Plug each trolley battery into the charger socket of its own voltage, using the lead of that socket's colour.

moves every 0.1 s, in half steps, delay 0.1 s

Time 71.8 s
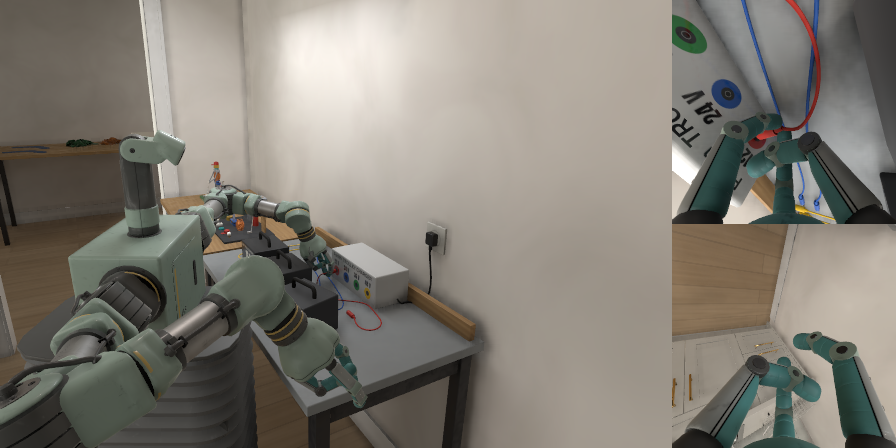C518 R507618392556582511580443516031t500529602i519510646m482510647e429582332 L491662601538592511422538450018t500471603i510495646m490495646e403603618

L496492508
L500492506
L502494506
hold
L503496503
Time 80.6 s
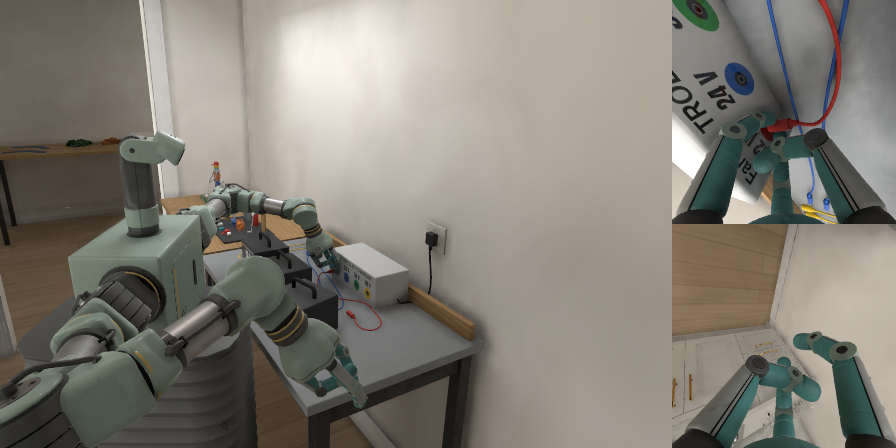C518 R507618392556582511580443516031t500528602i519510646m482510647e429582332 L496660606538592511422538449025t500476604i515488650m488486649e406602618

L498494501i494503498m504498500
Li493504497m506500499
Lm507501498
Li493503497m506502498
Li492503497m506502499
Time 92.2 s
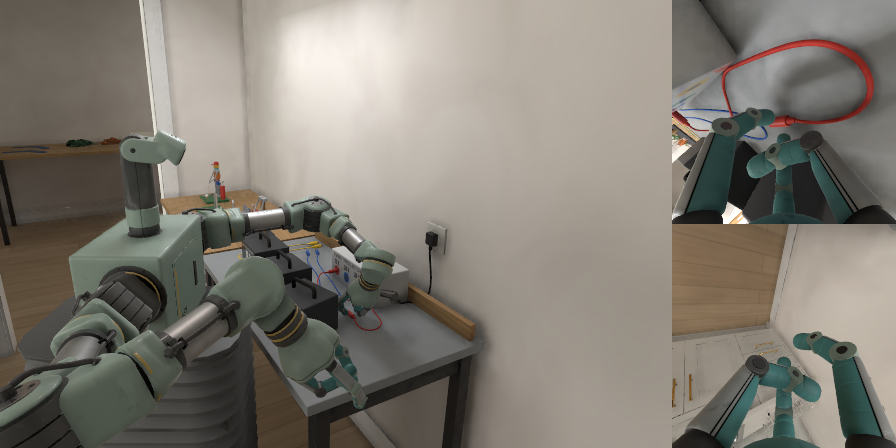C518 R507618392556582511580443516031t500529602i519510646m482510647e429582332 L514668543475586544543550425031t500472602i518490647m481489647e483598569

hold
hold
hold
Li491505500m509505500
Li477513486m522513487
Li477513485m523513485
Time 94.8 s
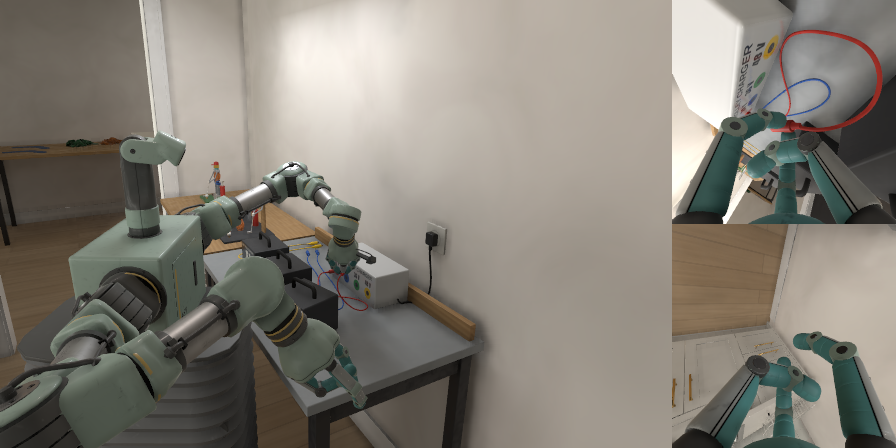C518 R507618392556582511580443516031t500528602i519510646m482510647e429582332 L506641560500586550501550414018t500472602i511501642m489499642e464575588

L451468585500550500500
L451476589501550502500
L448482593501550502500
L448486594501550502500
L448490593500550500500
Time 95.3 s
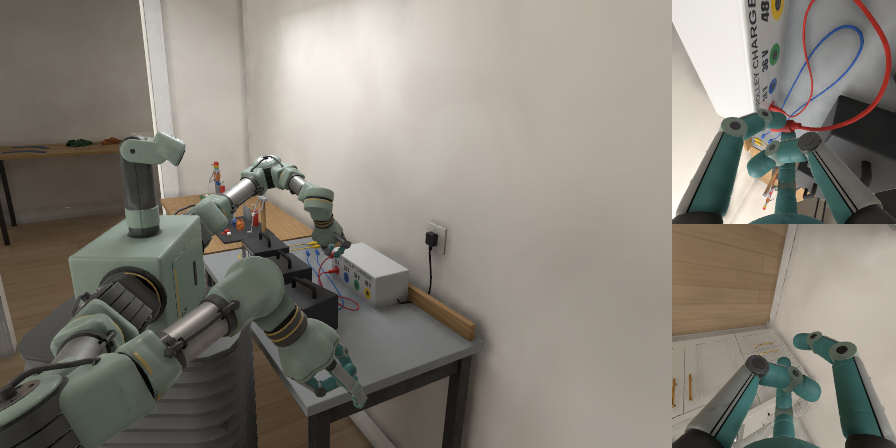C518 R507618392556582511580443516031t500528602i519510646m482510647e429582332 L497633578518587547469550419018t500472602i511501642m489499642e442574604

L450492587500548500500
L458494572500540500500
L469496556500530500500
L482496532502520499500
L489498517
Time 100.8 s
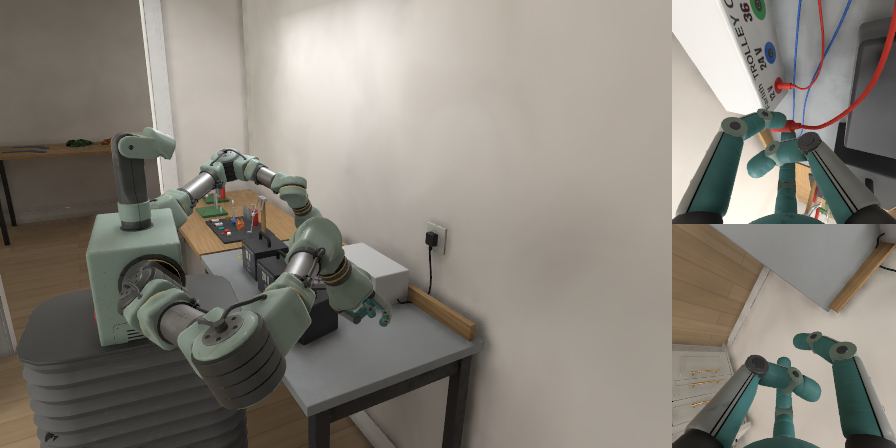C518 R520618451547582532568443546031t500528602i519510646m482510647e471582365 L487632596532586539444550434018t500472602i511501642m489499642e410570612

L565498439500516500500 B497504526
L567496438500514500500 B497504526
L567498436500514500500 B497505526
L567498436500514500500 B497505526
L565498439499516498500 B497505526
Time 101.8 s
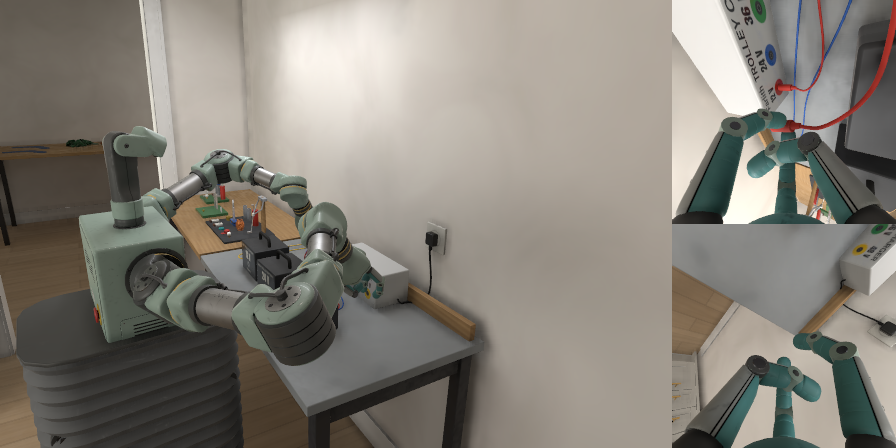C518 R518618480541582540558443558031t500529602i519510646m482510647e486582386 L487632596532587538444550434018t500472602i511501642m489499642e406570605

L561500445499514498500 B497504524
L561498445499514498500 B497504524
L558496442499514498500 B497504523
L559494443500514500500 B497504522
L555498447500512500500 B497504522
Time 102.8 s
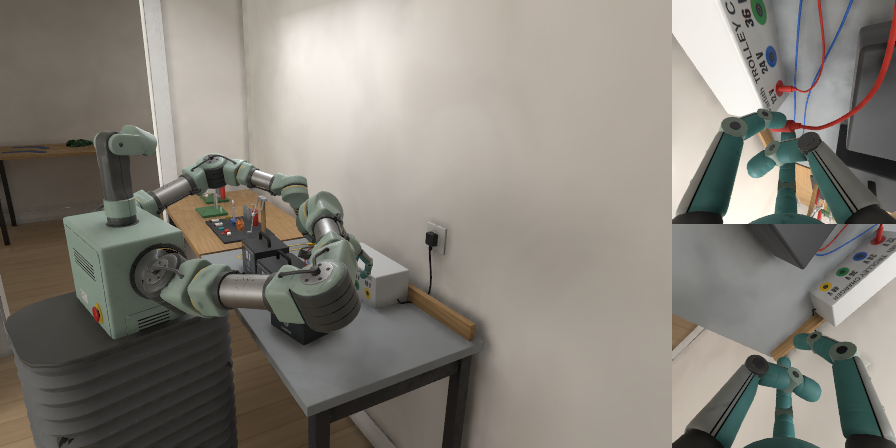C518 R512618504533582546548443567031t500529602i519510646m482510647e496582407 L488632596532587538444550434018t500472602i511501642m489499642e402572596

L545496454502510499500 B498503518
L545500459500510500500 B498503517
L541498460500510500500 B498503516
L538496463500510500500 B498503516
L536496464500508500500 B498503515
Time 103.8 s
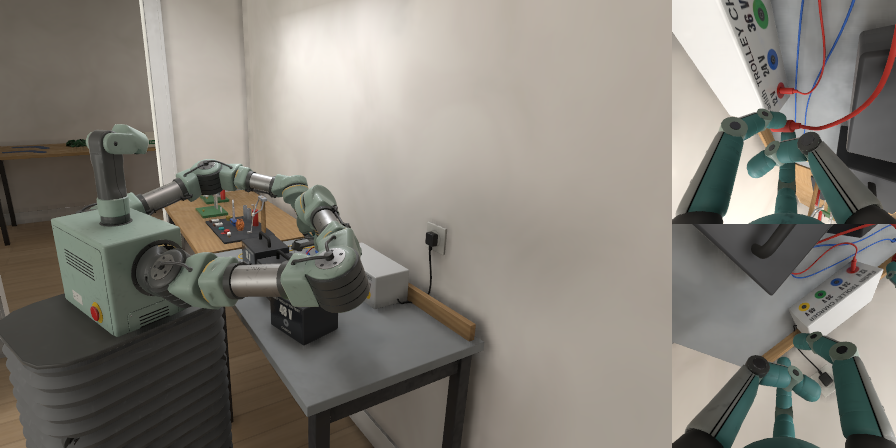C518 R506618520528582550540443572031t500528602i519510646m482510647e501582422 L489632595533587538444550434018t500472602i511501642m489499642e400575587

L521496476500506500500 B499502509
L519496481 B499501508
L515498482500504500500 B499501507
L514498485 B499501505
L511498488500504500500 B499501504
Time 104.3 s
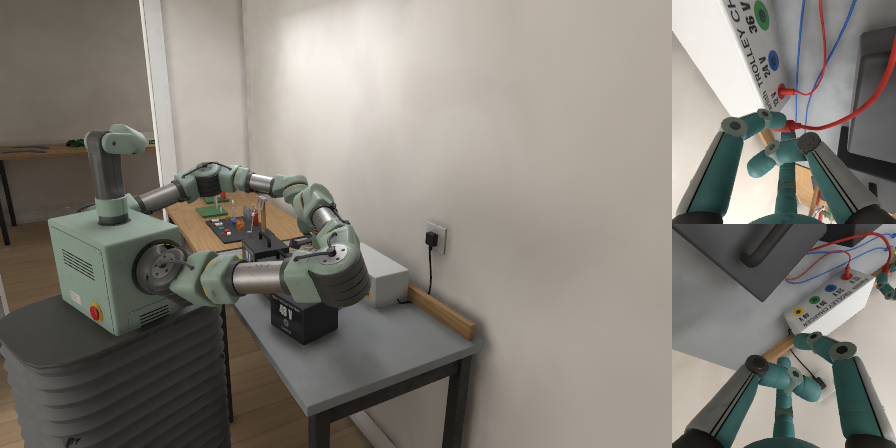C518 R504618524526582551538443573031t500528602i519510646m482510647e502582426 L489632594532587538443550434018t500472602i511501642m489499642e400576584

L506496492 B500500503
L504496492 B500500503
hold
hold
hold
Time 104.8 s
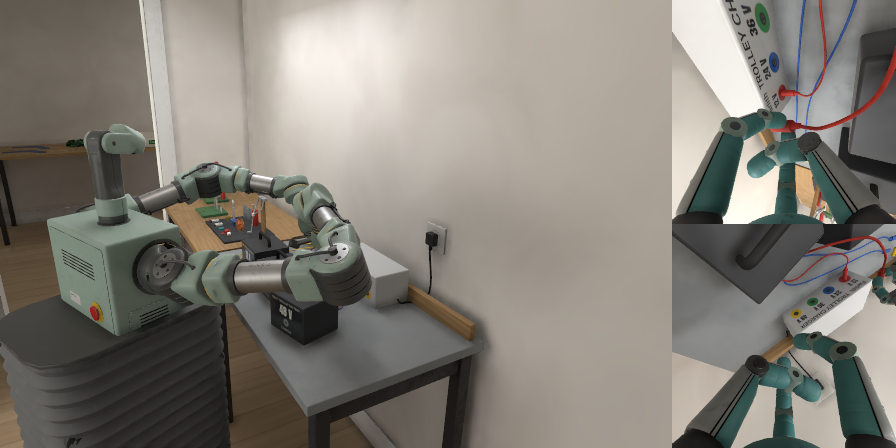C518 R503618525526582551537443573031t500529602i519510646m482510647e502582428 L490632594533587537443550435018t500472602i511501642m489499642e401576583

hold
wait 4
R496496501 L494496502
R491498516501502504500 L486494515
R485498535501506508500 L472488535
R473500567502512516500 L454482567
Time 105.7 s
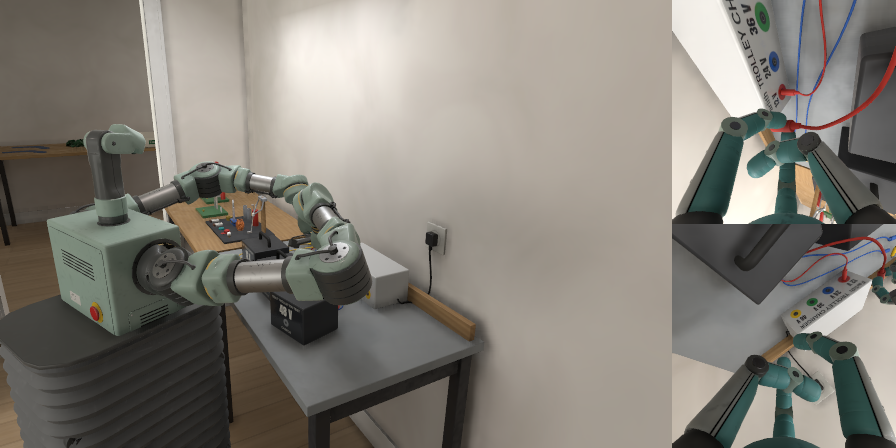C518 R503618526526582551538443573031t500528602i519510646m482510647e502582428 L489632595533587537443550435018t500472602i511501642m489499642e400576583

R463502594504516524500 L436476595500502500500
R454504616504520530500 L421472614
R451506627505522532500 L410470618500504500500
R449504632506522534500 L395470605
R449504632507522533500 L379470583500504500500
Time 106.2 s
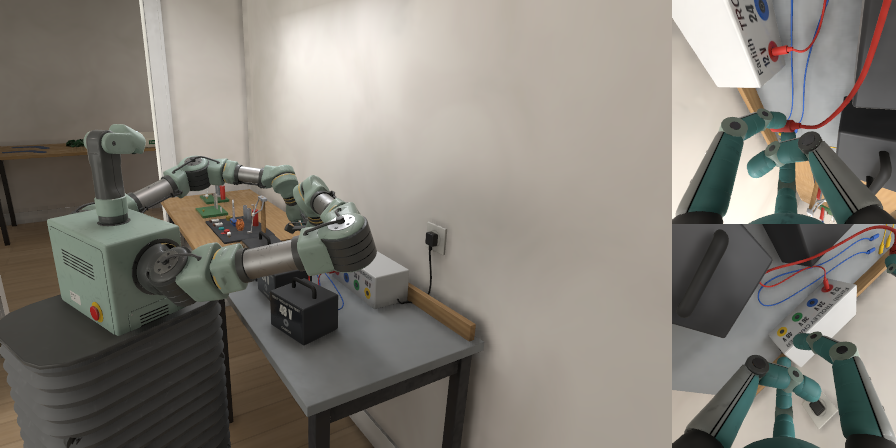C518 R496619546517585550555450566031t500529602i519510646m482510647e505575446 L477628613533587537442550435018t500472602i511501642m489499642e388574594

R447504633508522535500 L364474541500508500500
R447506633508522535500e494498634 L355478502500510500500e361482562
R447506633506524536500 L351488468500510500500
R448506635506524534500 L352496446500510500500
R448506635506524534500 L354504435500510500500
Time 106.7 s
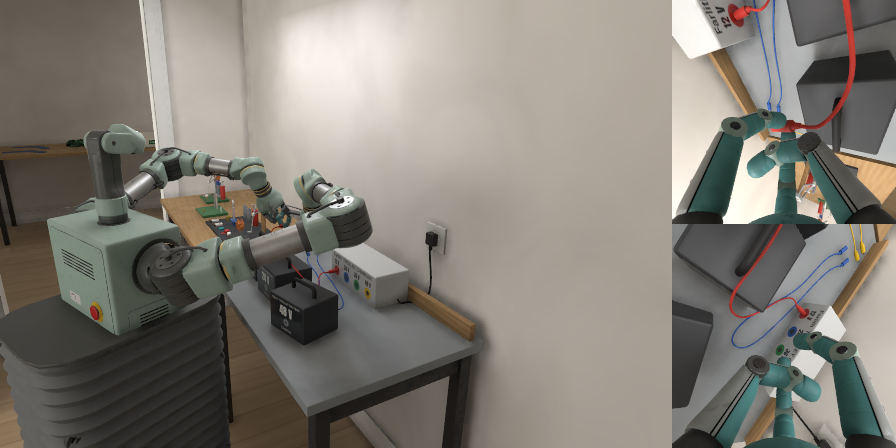C518 R486621571505585552575462555031t500529602i519510646m482510647e505572471 L451624619535586536439550439018t500472602i511500642m489499642e363569607

R450506634507522533500 L357512430498510501500
R450506630507522533500 L360520428498510501500
R452504623507520532500 L367526430498510501500
R459504601506518528500 L388524442499510503500
R470502576505514521500 L414520454
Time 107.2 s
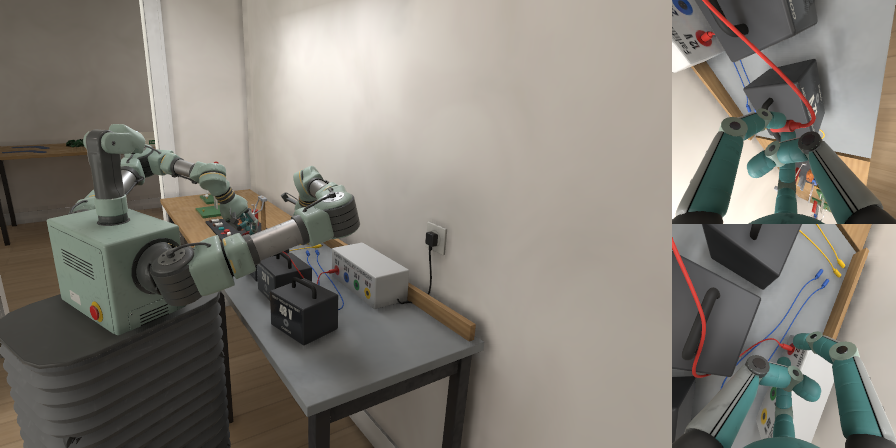C518 R476622597494584555589479541031t500528602i519510646m482510647e500576495 L425627606538586533435551443018t500472602i511500642m489499642e339568612

R482500546 L447512470
R491500522 L473504482500502500500
hold
hold
hold
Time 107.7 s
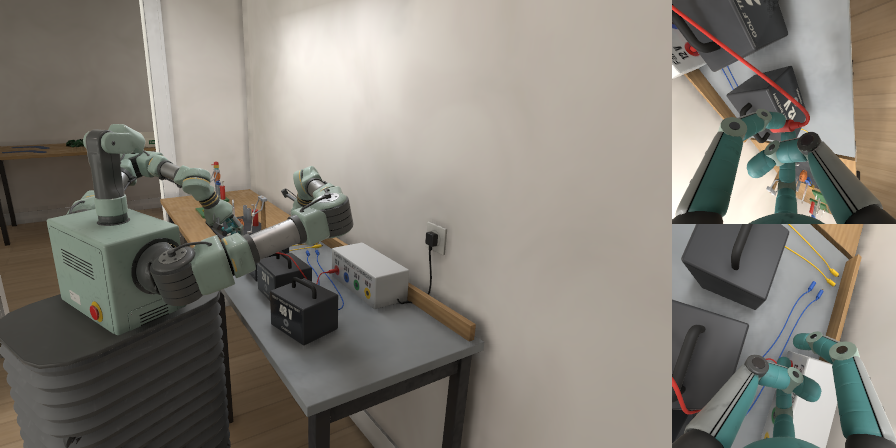C518 R473623605491582556592485537031t500529602i519510646m482510647e497579503 L416630601539587532434550445018t500472602i511500642m489499642e331569612

hold
hold
hold
R499496496
R501496496
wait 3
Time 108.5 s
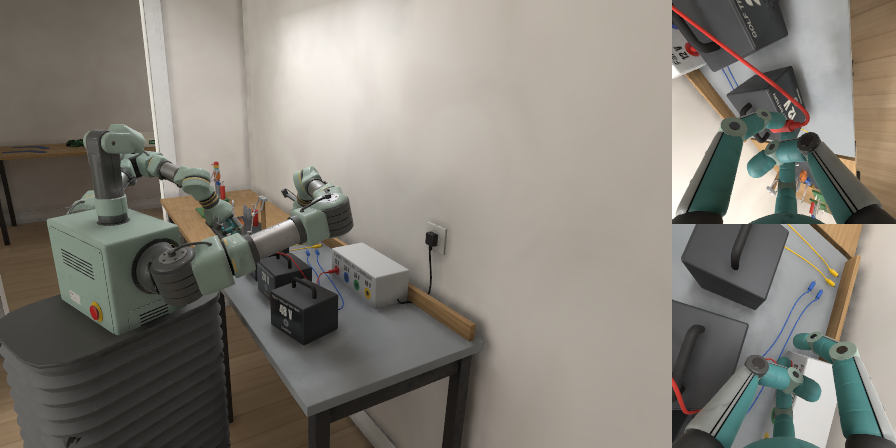C518 R474623605491582557592485537031t500529602i519510646m482510647e497579503 L416629601539587532434550445018t500472602i511500642m489499642e331569612

hold
R505496485 L515488499502500499500
R513496470 L532476501503500497500
R528494446 L560458502506500494500
R541492424 L582446503509500490500
R552490406 L595438505511500488500
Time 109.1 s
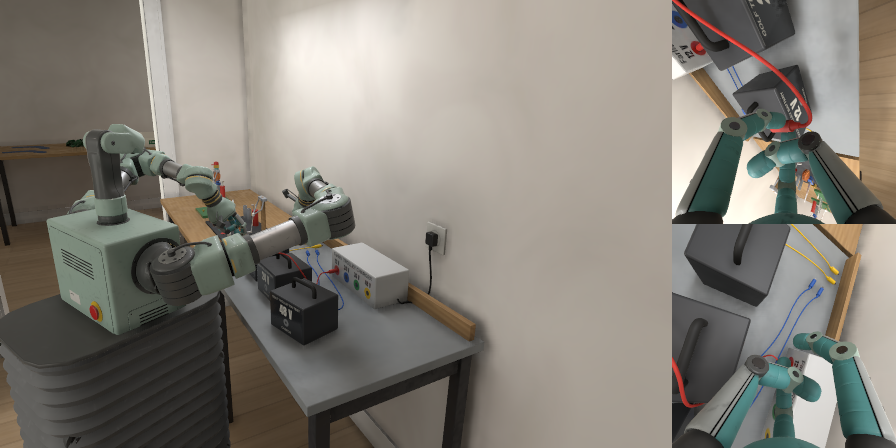C518 R475623602491582557592485537031t500529602i519510646m482510647e499579500 L420627602540586533434551445018t500472602i511500642m488499642e334568612

R558488393 L601434505511500488500
R560488388 L602432507511500488500
R562488387 L603432508511500488500
R560490388 L601434511510500486500
R560490388 L598436512512500485500
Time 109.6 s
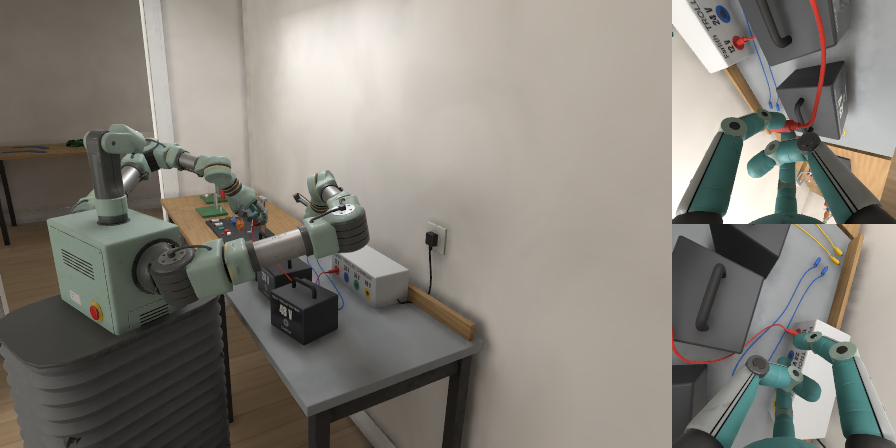C518 R486621583491582557592485536031t500529602i519510646m482510647e506580480 L439615603546580538438560449018t500472602i511500642m488499642e348562608

R557490391 L593438512512500485500
R553490399 L589440513514502485500
R541490418 L588442514514502485500
R529492439 L586444516513500483500
R517494464 L585446519513500483500
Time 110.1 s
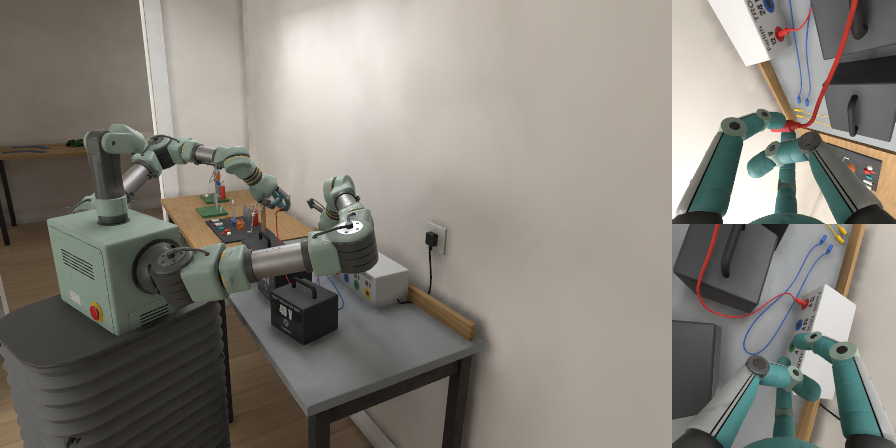C518 R498620562491582557592485536031t500528602i519510646m482510647e509583459 L458603606553573544444569454018t500472602i511500642m488499642e360559603

L585448519513500483500
L585448519514500485500
L583448520514500485500
L574452517512500485500
L560458513511500488500
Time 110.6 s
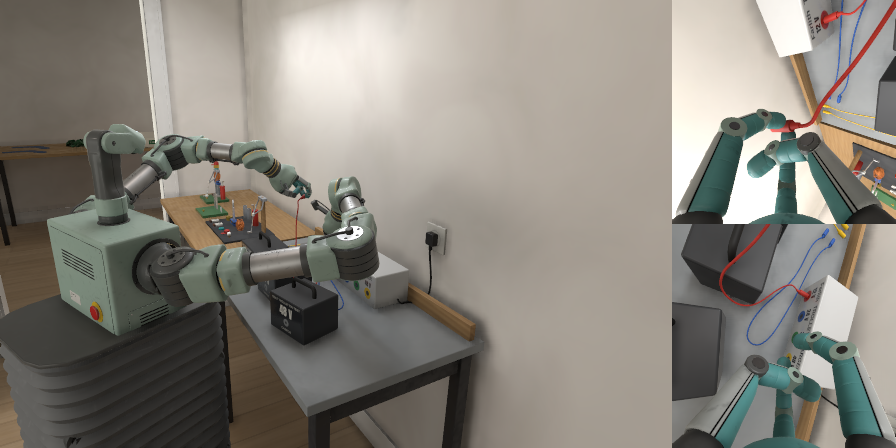C518 R500619558491582557592485537031t500529602i519510646m482510647e509583455 L476593610560563550451578460018t500472602i511500642m488499642e372558597

L539472508
R496496499 L518482504
hold
hold
L497496499499500498500
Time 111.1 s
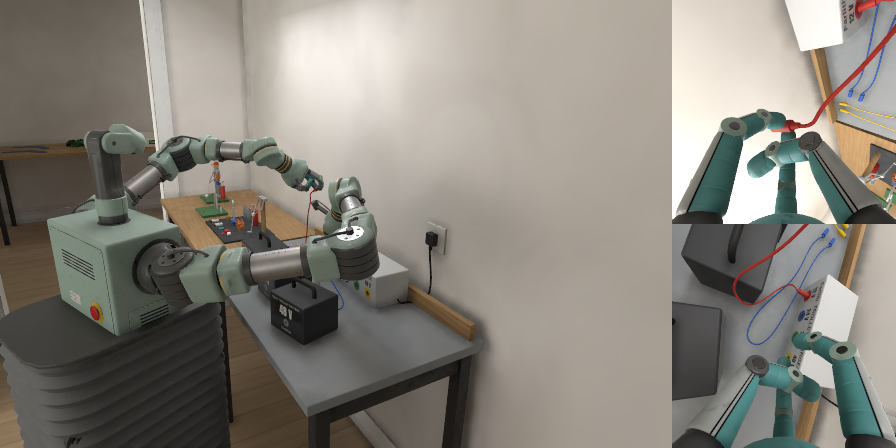C518 R500619558491582557592485537031t500529602i519510646m482510647e509583455 L484588612563558552455582463018t500472602i511500642m488499642e378558594

hold
hold
L496498499
hold
hold
R496498501
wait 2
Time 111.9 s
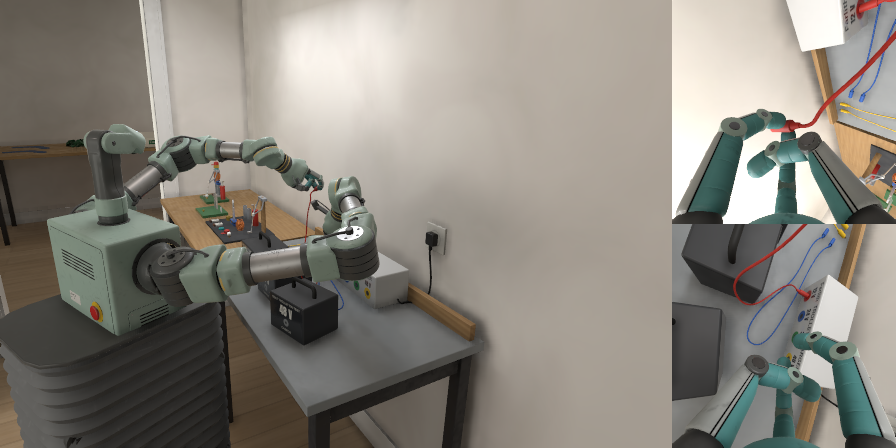C518 R500619558491582557592485537031t500529602i519510646m482510647e509583455 L484588612563557552456582463018t500472602i511500642m488499642e378559594

R496496499
hold
hold
hold
L493486511501500497500
L487476524503500497500
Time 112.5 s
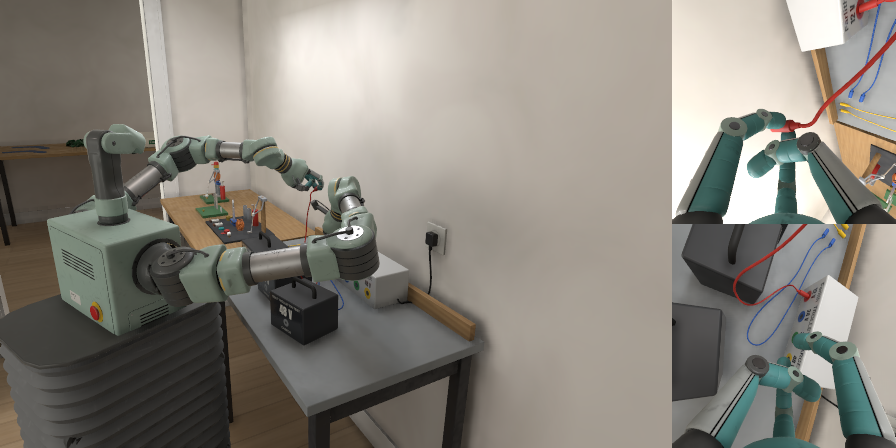C518 R500619558491582557592485537031t500529602i519510646m482510647e509583455 L484588612563557552456582463018t500472602i511500642m488499642e378559594

L481460543506500494500e482506515
L477450555507500491500
L473442562509500488500
L473438567509500488500
L471436568509500488500
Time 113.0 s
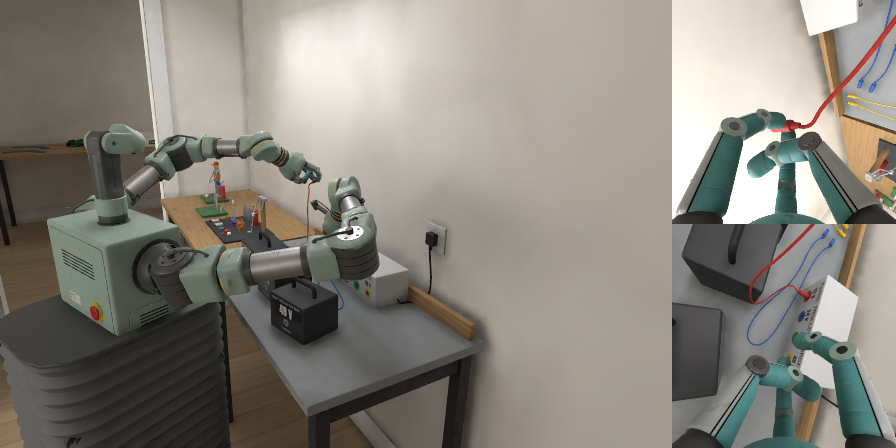C518 R500619558491582557592485537031t500529602i519510646m482510647e509583455 L482582619565553554459585466018t500472602i511500642m488499642e373559597

L471436568509500488500
L471436568509500488500
L471436568511500488500
L471436569511500490500
L473438567509500490500
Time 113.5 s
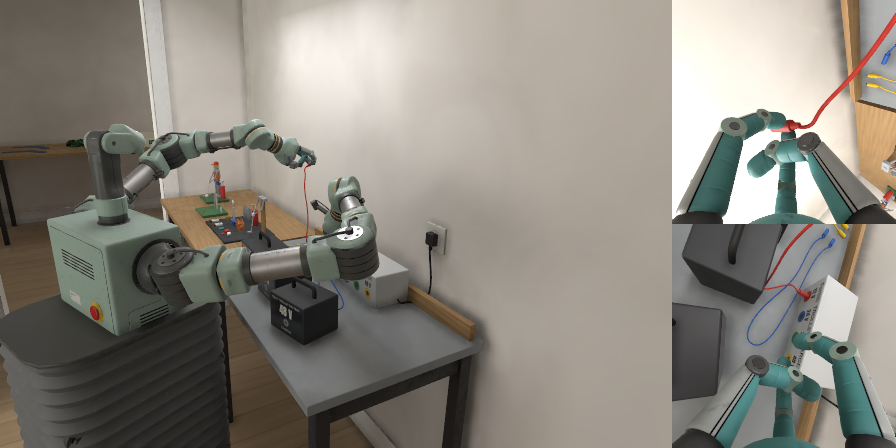C518 R500619558491582557592485537031t500528602i519510646m482510647e509583455 L477570633569545557466589471018t500472602i511500642m488499642e367558600

L474446558507500491500
L478456546506500492500
L485472529504500494500
hold
L494492506
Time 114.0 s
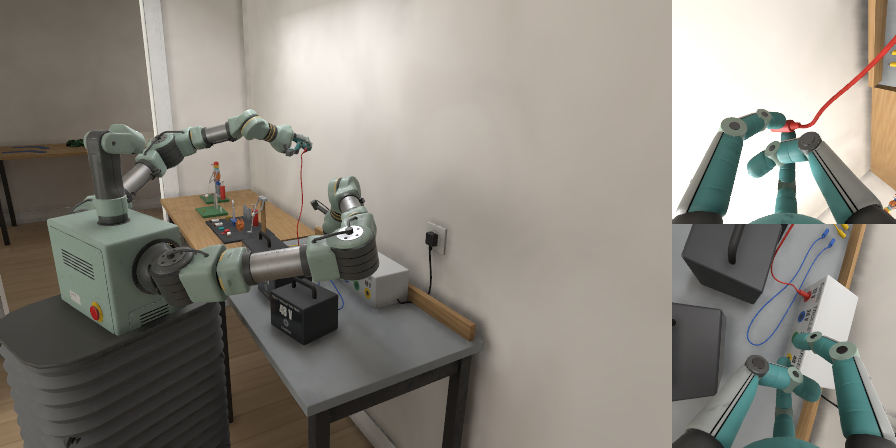C518 R500619558491582557592485537031t500529602i519510646m482510647e509583455 L473560643571538559471592475018t500472602i511500642m488499642e364558601

hold
hold
hold
hold
hold
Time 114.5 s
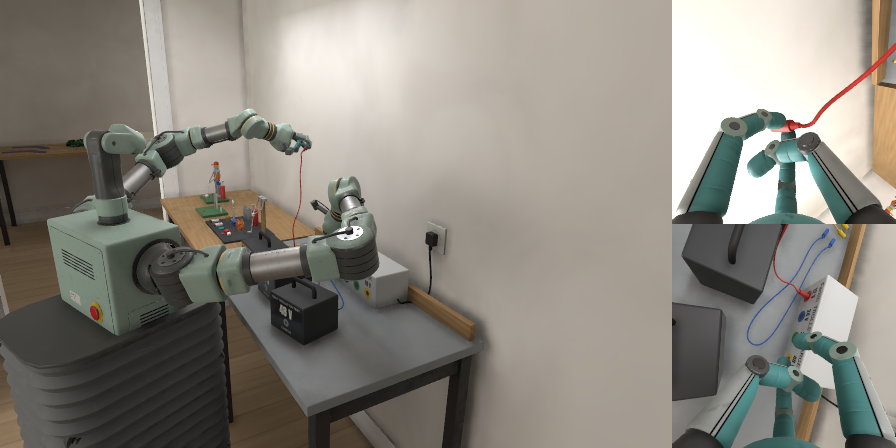C518 R500619558491582557592485537031t500529602i519510646m482510647e509583455 L473560644571538559471593476018t500472602i511500642m488499642e364558601

hold
L493498498
hold
hold
hold
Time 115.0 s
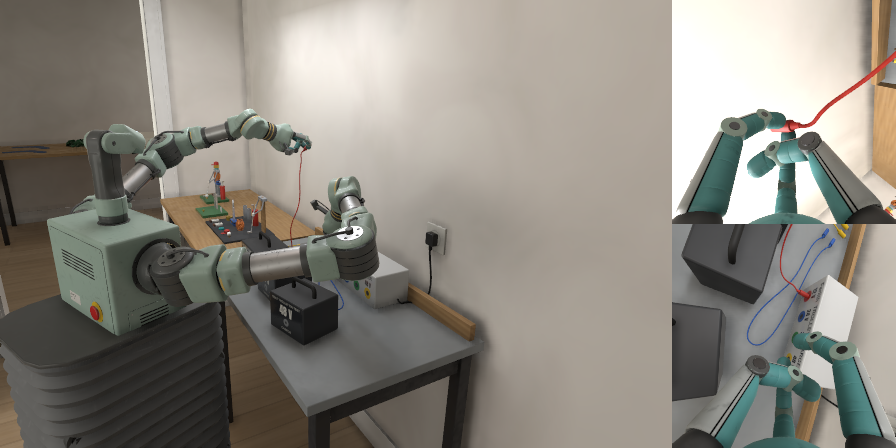C518 R500619558491582557592485537031t500528602i519510646m482510647e509583455 L473560644571538559471593476018t500472602i511500642m488499642e363558601

hold
hold
hold
hold
hold
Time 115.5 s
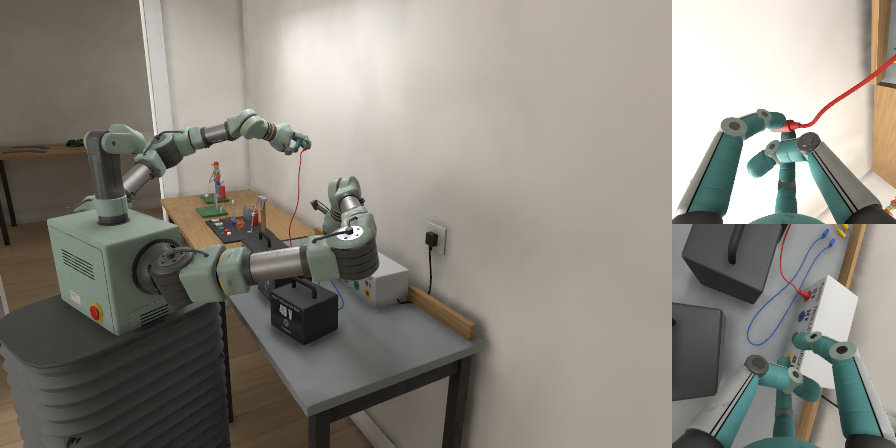C518 R500619558491582557592485537031t500529602i519510646m482510647e509583455 L473560644571538559471593476018t500472602i511500642m488499642e363558601

hold
hold
hold
hold
L481498488
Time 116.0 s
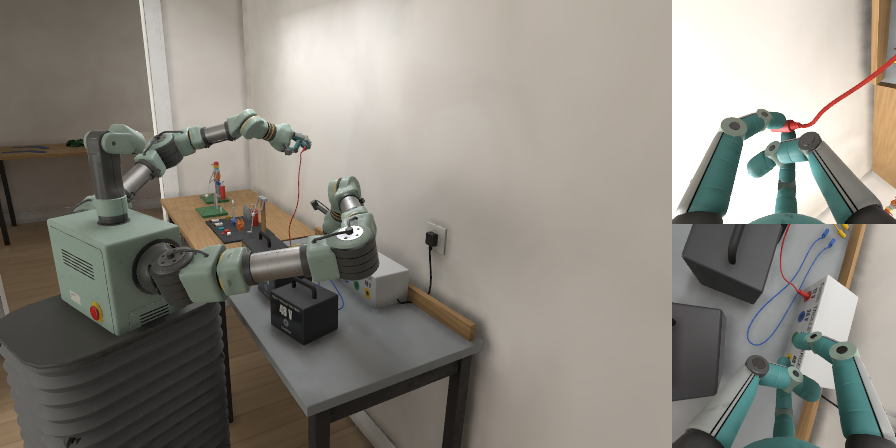C518 R500619558491582557592485537031t500529602i519510646m482510647e509583455 L473560644571538559471593476018t500472602i511500642m488499642e363558601

L463498473498500501500
L432500450499500503500
L408502431497500503500
L388506416496500506500
L380514411e396484511
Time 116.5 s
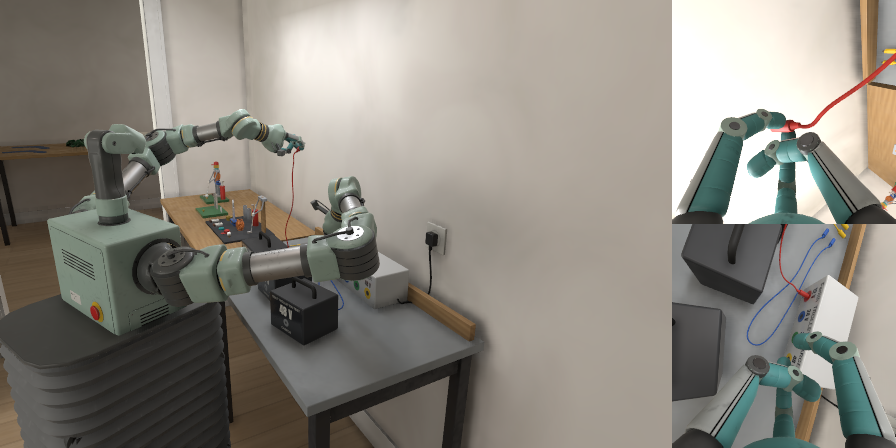C518 R500619558491582557592485537031t500529602i519510646m482510647e509583455 L465560638571538559470592476018t500472602i511500642m488499642e355555603

L377526410494500506500
L378540411494500506500
L381554415493500509500
L385566420491500512500
L391578424489500512500
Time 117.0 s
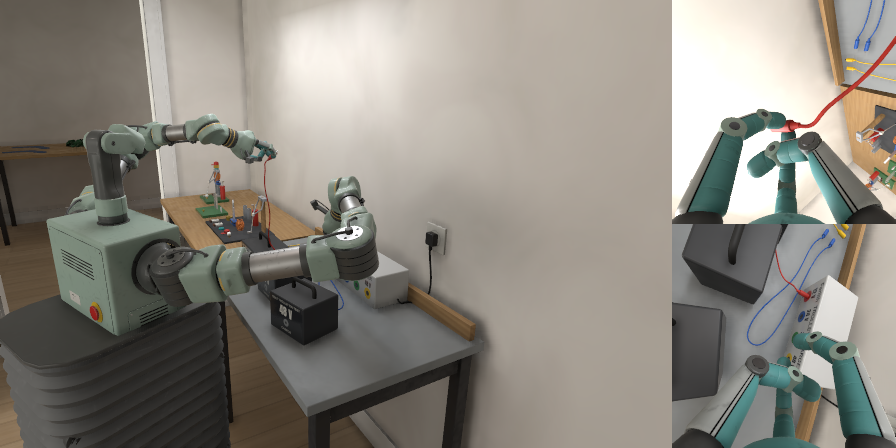C518 R500619558491582557592485537031t500528602i519510646m482510647e509583455 L443566622570543558467590473018t500472602i511500642m488499642e334553604

L394590429489500512500
L402600437488500513500
L407610446486500515500
L416618455484500520500
L424626465479500524500
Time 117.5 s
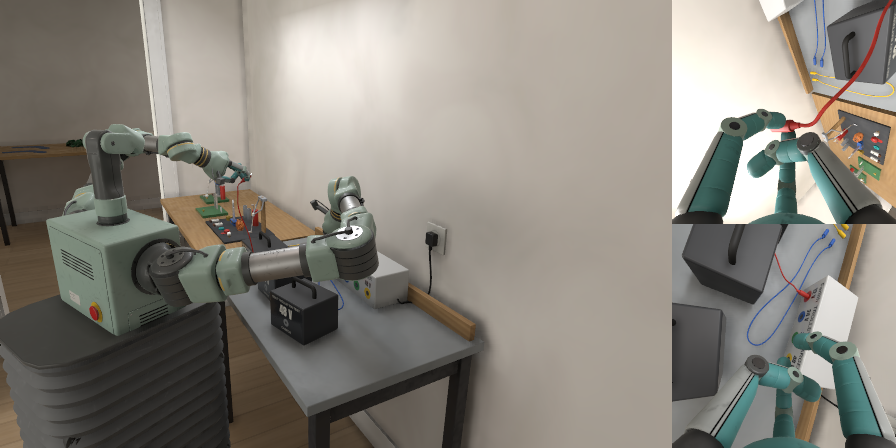C518 R500619558491582557592485537031t500529602i519510646m482510647e509583455 L423583609566552554460586467018t500472602i511500642m488499642e320556605

L435632478476500529500
L441638489475500530500
L449640501475506532500
L455642511475512532500
L463640521476520534500
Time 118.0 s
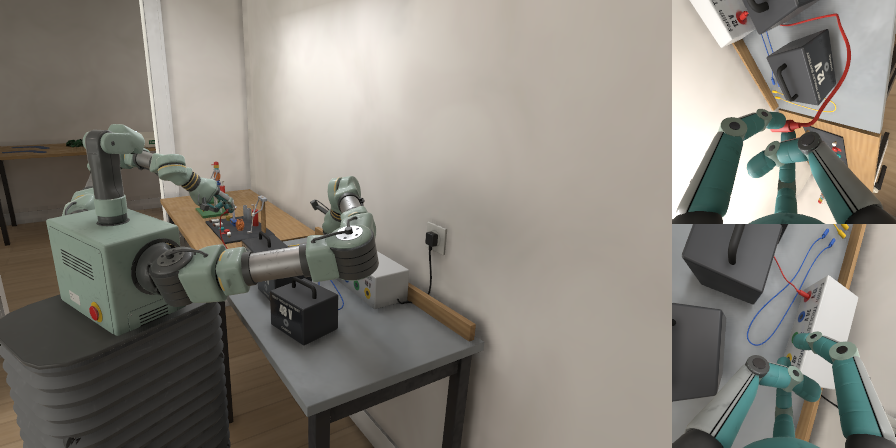C518 R500619558491582557592485537031t500529602i519510646m482510647e509583455 L410609604555570545446572456018t500472602i511500642m488499642e315565609

L468634530477526531500
L476612528481526526500
L481586526486520520500
L488552515
L494526506496506506500
